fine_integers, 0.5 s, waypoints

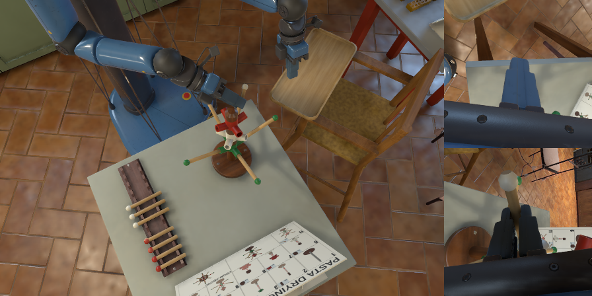R 546 -132 1021, 83 21 -51, 55 -17 82, 10. L 625 58 979, 25 -16 -95, 77 -56 30, 0. Base. Camera 764 -557 1859, -21 31 -93, 86 50 -3
54611,-13232,102093,17316,16268,11784,1002,62515,5776,97856,25560,13080,2154,0,0,0,0

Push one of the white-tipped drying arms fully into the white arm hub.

55216,-15608,101154,17407,16295,11644,553,62581,5659,97721,25630,13120,2297,0,3,8,8
